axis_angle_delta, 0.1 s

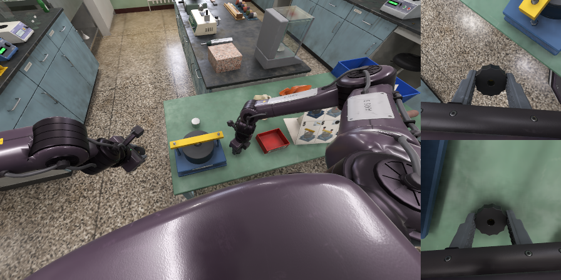R 391 -284 17, -1 0 -100, 37 -93 0, 44. L 430 147 219, 47 -10 -88, -82 -42 -39, 42. Base. Head -20 59. Camera 119 -25 696, 48 -18 -86, -35 -94 0

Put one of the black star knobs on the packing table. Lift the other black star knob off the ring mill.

right position: 0.0 0.0 0.0; rotation: 0.44 -0.90 0.05 0.1; gripper: 6.0
left position: 0.0 0.0 0.0; gripper: 3.3
base: 0.0 0.0 0.0
